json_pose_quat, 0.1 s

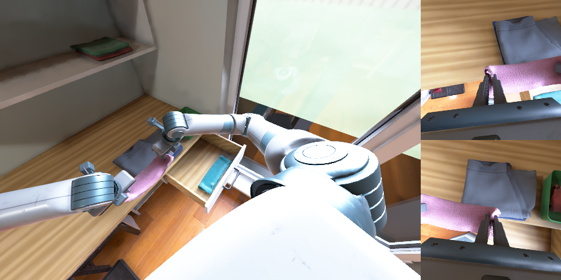R 541 -103 940, 36 22 -91, 35 -93 -9, 11. L 476 98 940, 42 4 -91, 27 -96 9, 10. Base. Head -38 50. Camera 117 -48 1493, 50 -40 -77, -61 -79 0
{"right": {"position": [0.541, -0.103, 0.940], "rotation": [0.081, -0.962, -0.163, -0.201], "gripper": 0.011}, "left": {"position": [0.476, 0.098, 0.940], "rotation": [0.013, 0.966, 0.145, 0.215], "gripper": 0.010}, "base": [0.000, 0.000, 0.000], "head": [-0.662, 0.872]}

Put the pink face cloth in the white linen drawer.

{"right": {"position": [0.536, -0.163, 0.934], "rotation": [0.077, -0.963, -0.164, -0.200], "gripper": 0.006}, "left": {"position": [0.470, 0.039, 0.934], "rotation": [0.011, 0.966, 0.145, 0.212], "gripper": 0.006}}
